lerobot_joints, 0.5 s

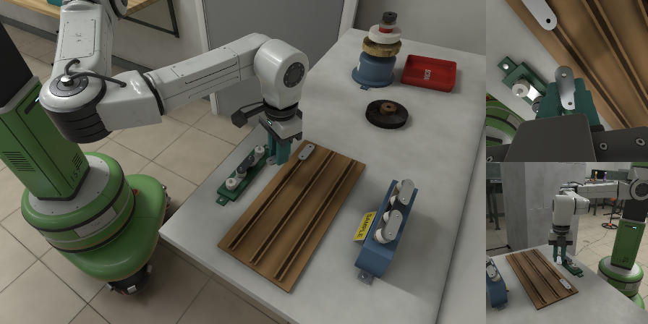R joints 81 82 -93 117 81 -91 5, 751 -244 75, 1 0 -100, 53 -85 1, 21. Torso joints 401. Base. Camera 728 -751 593, -8 68 -73, 100 7 -5
{"j1.pos": 81.0, "j2.pos": 81.9, "j3.pos": -93.0, "j4.pos": 117.3, "j5.pos": 81.0, "j6.pos": -90.9, "j7.pos": 4.6, "grip.pos": 22, "t1.pos": 401.2, "forward.pos": 0.0, "left.pos": 0.0, "turn_left.pos": 0.0}

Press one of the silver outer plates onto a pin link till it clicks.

{"j1.pos": 86.6, "j2.pos": 81.8, "j3.pos": -97.1, "j4.pos": 131.1, "j5.pos": 79.0, "j6.pos": -89.9, "j7.pos": -13.1, "grip.pos": 0, "t1.pos": 400.8, "forward.pos": 0.0, "left.pos": 0.0, "turn_left.pos": 0.0}
